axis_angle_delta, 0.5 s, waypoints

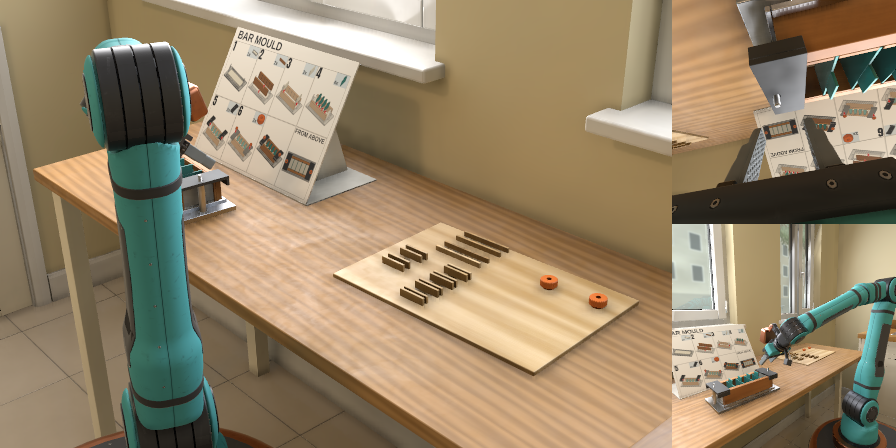R 288 404 902, 73 11 -68, -15 99 0, 46. Camera -245 -1209 1561, 41 80 -43, 88 -47 -3

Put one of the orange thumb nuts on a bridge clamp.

position: 9.9 -16.5 1.3; rotation: -0.22 0.51 0.83 34.5
